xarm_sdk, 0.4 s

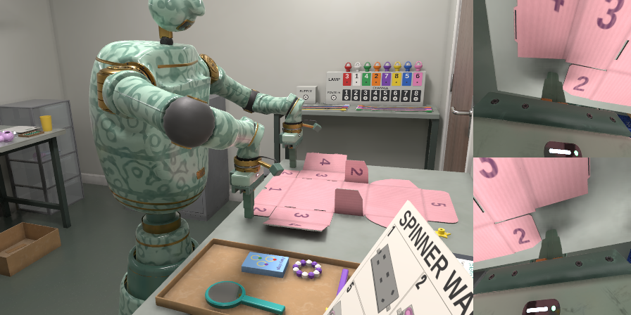R 347 -144 19, 0 -1 -100, -8 -100 1, 0. L 379 302 17, 1 1 -100, -6 -100 -1, 0. Base. Camera 634 -1063 451, -31 91 -28, 95 31 -4
right.set_servo_cartesian([347.4, -143.8, 18.7, 179.6, 0.2, -4.3])
right.set_gripper_position(0)
left.set_servo_cartesian([379.4, 302.4, 17.5, -179.6, -0.7, -3.5])
left.set_gripper_position(0)
base.move(0.0, 0.0, 0.0)

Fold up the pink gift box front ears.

right.set_servo_cartesian([346.8, -143.5, 8.3, 179.9, 0.1, -4.3])
left.set_servo_cartesian([378.9, 300.7, 8.1, -179.8, -0.7, -3.6])
base.move(0.0, 0.1, 0.0)
